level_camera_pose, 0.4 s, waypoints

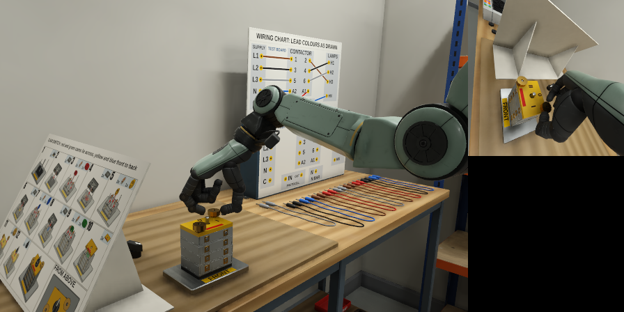R -39 275 769, 0 100 0, -100 0 0, 16, tips 22 32 128, 23 81 130, 8 52 90, -13 49 80. Base. Camera 399, 0 19 98, 100 -2 0
R490569442500600500400500500016t500500500i500500500m500500500r500500500 B500500500

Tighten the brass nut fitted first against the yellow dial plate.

R490569442500600500400500500000t500507501i501489501m500500501r500499500
